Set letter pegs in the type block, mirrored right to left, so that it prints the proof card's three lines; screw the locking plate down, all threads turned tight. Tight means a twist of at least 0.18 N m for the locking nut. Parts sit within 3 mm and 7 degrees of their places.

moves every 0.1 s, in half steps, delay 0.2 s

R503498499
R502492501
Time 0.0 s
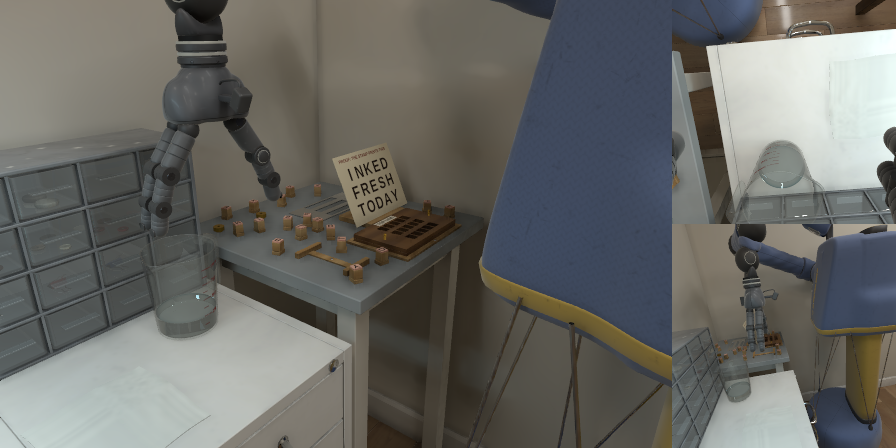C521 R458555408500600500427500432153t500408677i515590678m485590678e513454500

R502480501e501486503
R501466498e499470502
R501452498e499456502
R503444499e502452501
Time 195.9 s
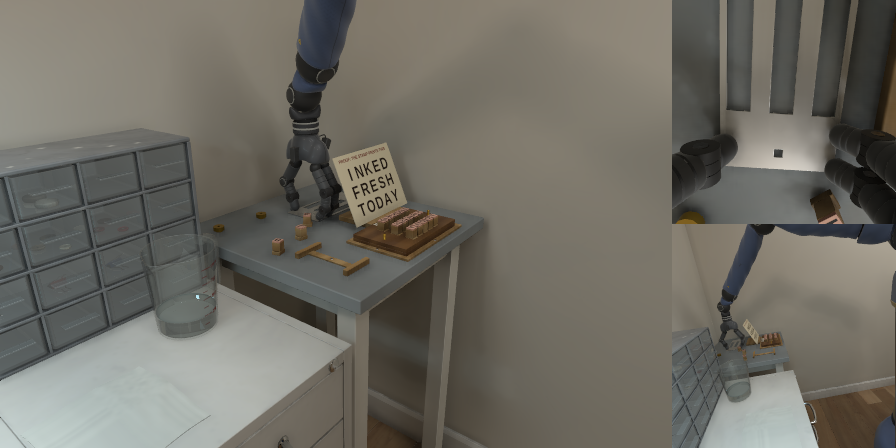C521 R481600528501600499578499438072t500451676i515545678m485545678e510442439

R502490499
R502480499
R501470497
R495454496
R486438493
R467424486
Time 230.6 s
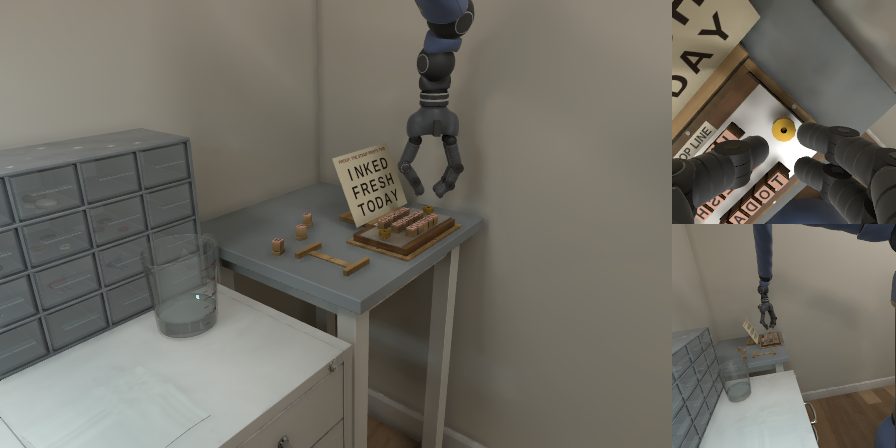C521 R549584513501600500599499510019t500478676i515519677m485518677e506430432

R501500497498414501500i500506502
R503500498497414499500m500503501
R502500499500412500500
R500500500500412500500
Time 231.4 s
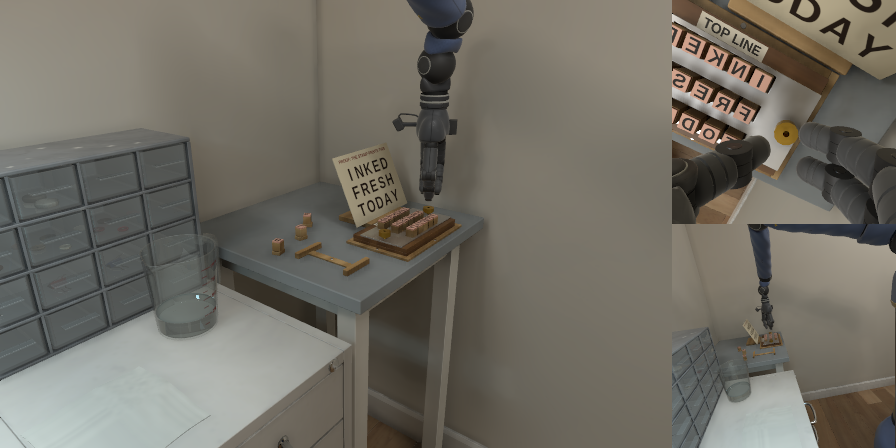C521 R549585513500600501516499599022t500477677i515521678m485521678e498441431

R502514499500440500500
R502516499500460500500
hold
hold
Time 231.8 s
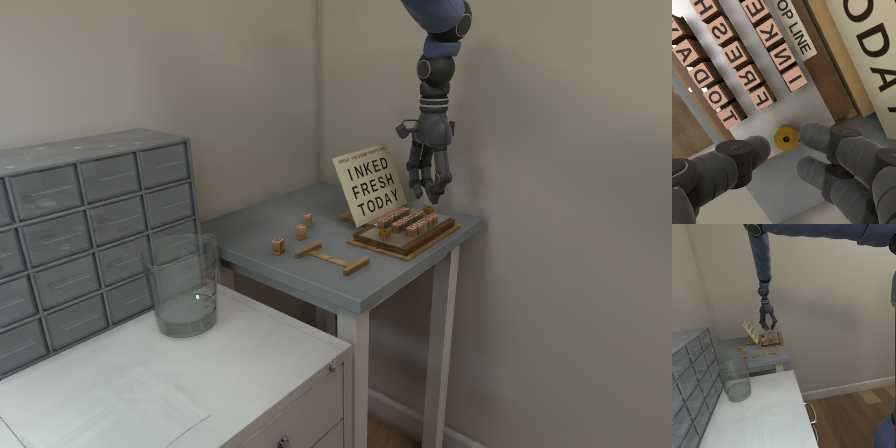C521 R549587513500600500466500594022t500477677i515521678m485521678e495446431

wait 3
R502498499
R503500501
hold
hold
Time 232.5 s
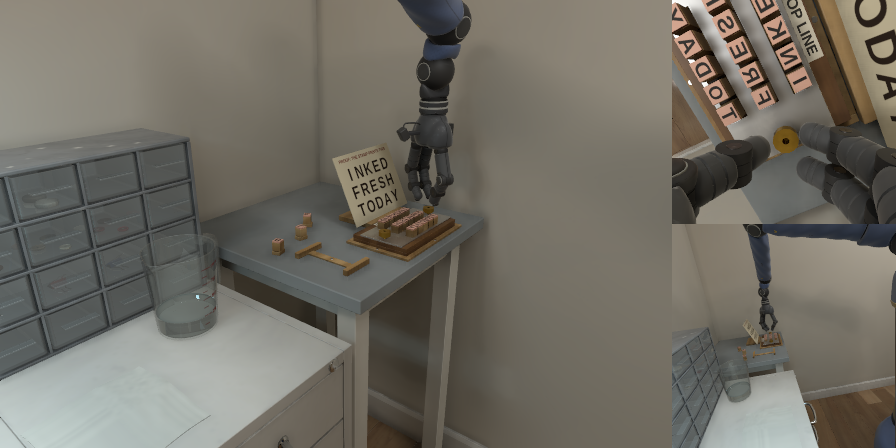C521 R549588513500600500462500593022t500477677i515521678m485521678e495447432

hold
R503504498
R505512497498500501500
R505518497
R506520498
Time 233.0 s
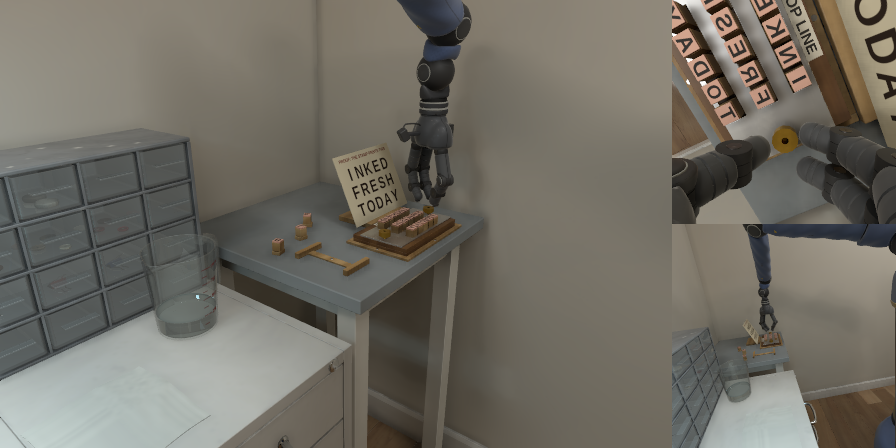C521 R549589513500600500462500593022t500477677i515521678m485521678e496448432

R503516498
R502512499
R502504499
hold
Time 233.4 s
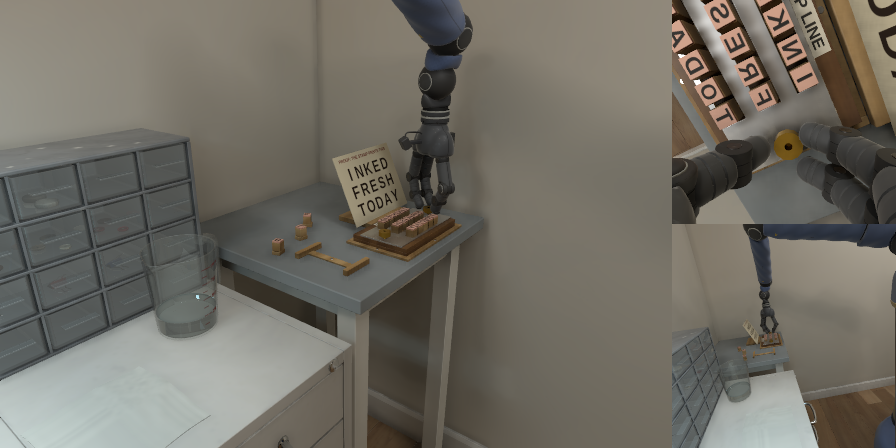C521 R550593513500600499462501593022t500477677i515521678m485521678e497450434

hold
Rt500505500i500496500m500495500
hold
R501498497502508499500t500505500i500496500m500495500
R501498497503520501500t500501500i500499500m500499500
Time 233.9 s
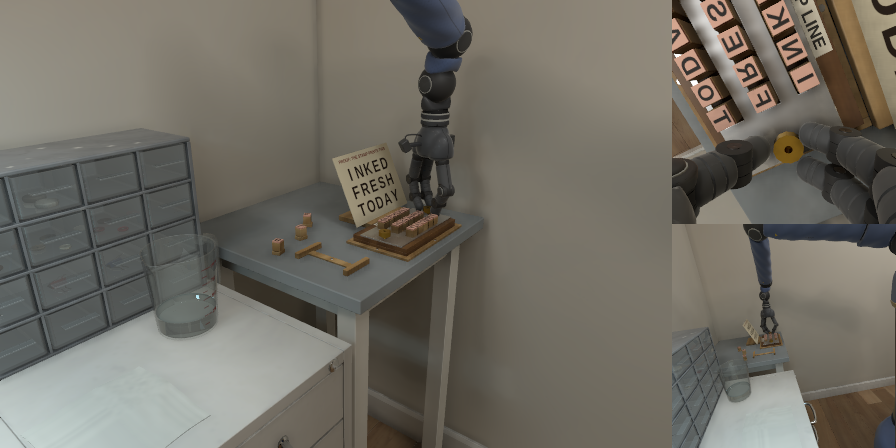C521 R550594513500600500462500593020t500478677i515521678m485521678e498450434

R501498497501542502500t500504498i500497499m500498499
R501498497500564500500t500507497i500495498m500496498
R500496500500584500500t500507497m500495498
R500496500501596502500t500508497i500494498m500494498
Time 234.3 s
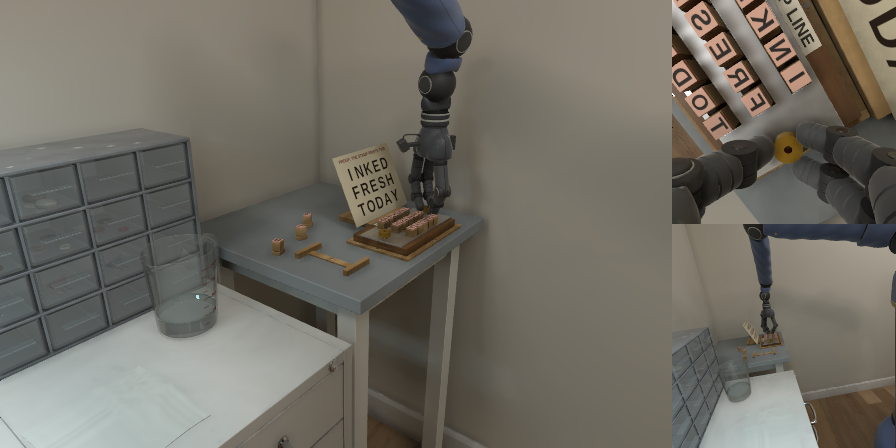C521 R550594513500600500478499598015t500481677i515519678m485518678e498449434

R499496498501602502500t500509496i500493497
R500496500502602499500m500494498e517490508
R500496500502602499500t500510496i500492498m500493498
R500496500501604502500i500493498
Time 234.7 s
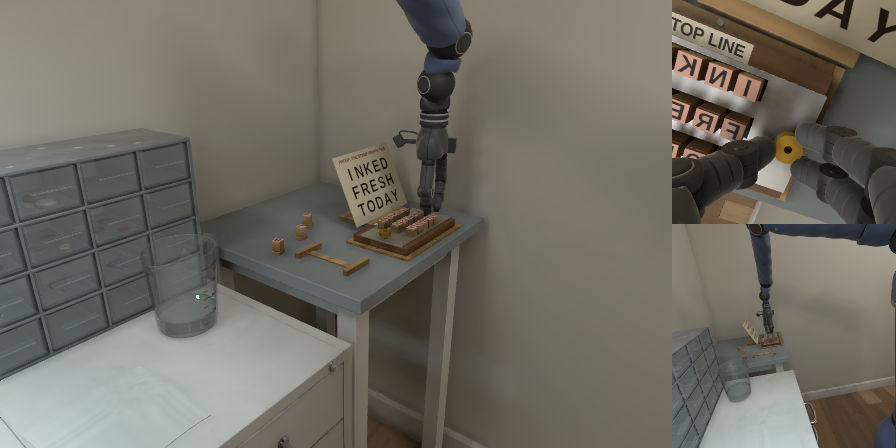C521 R549594513500600500544500590013t500482676i515518678m485517678e501444435

R500496500501602502500
R501496502503602501500
R501496502502602499500
R503496501500604500500
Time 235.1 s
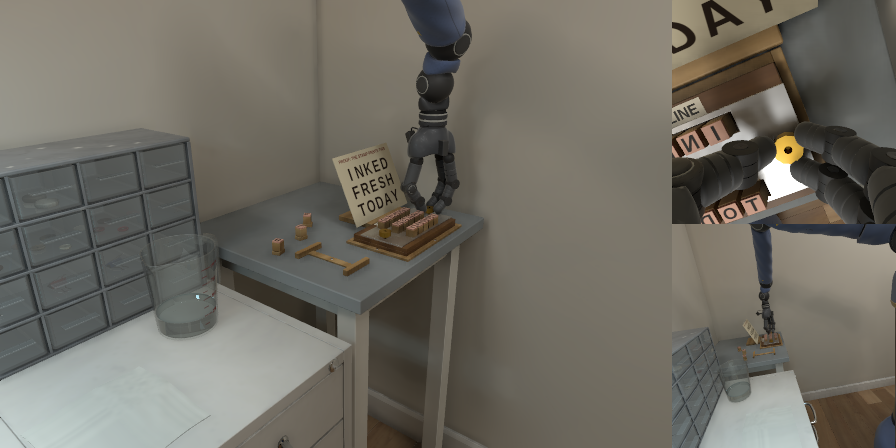C521 R549594513500600500594500535012t500482676i515517678m485516678e505439435

R503496501501602502500
R503496501503602501500
R504494499502602499500
R504494499500604500500e532492512
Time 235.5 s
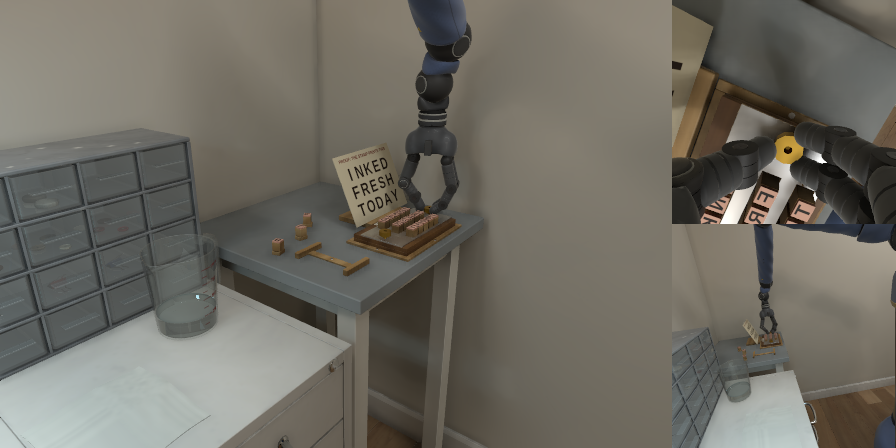C521 R549594514500600500592500460012t500482676i515517678m485516678e512434437

R503496501501604502500
R504496499502606499500
R503496498502608499500
R503496498502608499500
